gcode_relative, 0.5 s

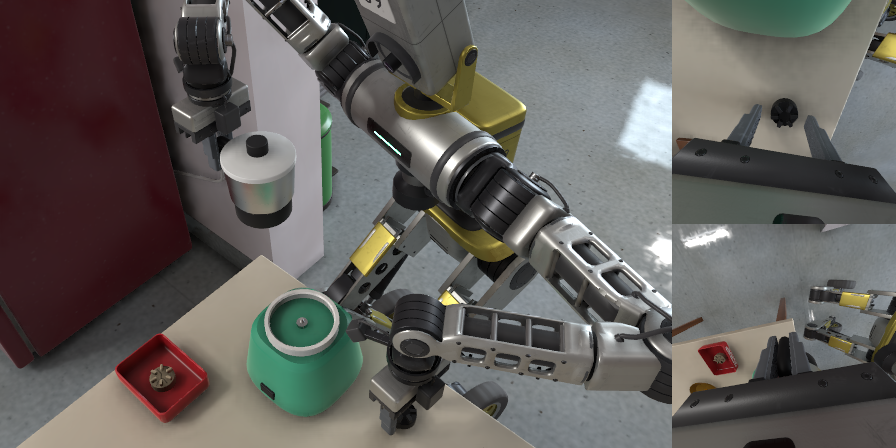R 361 -114 973, 0 0 -100, -96 -28 0, 16. L 308 325 786, 0 0 -100, -99 -17 0, 60. Base. Camera 624 630 1609, -38 -59 -72, -84 55 0

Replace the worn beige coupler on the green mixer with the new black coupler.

T1 G91 G1 X0.0 Y0.0 Z0.0 A0.0 B0.0 C0.0 S0.0
T2 G91 G1 X0.0 Y-0.8 Z-12.7 A-0.2 B-0.2 C-0.1 S60.4
